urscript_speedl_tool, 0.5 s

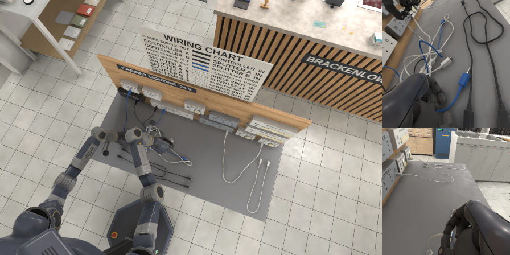R -118 1283 336, 33 87 37, 75 0 -66, 0, tips 18 38 106, 20 50 108, 7 45 63, -10 43 56, -22 42 51. L -374 1405 351, 0 100 0, -100 0 -6, 7, tips 18 -31 106, 18 -63 108, 6 -44 74, -10 -40 66, -21 -39 59. Base. Camera 1402, 0 95 31, 100 0 0

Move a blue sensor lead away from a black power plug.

speedl(in_tool([0.000, 0.000, 0.000, 0.00, 0.00, 0.00]), a=5) # right
rq_move(255) # right
set_thumb([0.000, 0.000, 0.000]) # right
set_index([0.000, 0.000, 0.000]) # right
set_middle([0.000, 0.000, 0.000]) # right
set_ring([0.000, 0.000, 0.000]) # right
set_little([0.000, 0.000, 0.000]) # right
speedl(in_tool([0.001, 0.001, 0.005, 0.00, 0.00, 0.00]), a=5) # left
rq_move(254) # left
set_thumb([0.000, -0.010, -0.001]) # left
set_index([0.000, 0.010, 0.000]) # left
set_middle([0.000, 0.000, 0.000]) # left
set_ring([0.000, 0.000, 0.000]) # left
set_little([0.000, 0.000, 0.000]) # left
set_base([0.000, 0.000, 0.000])
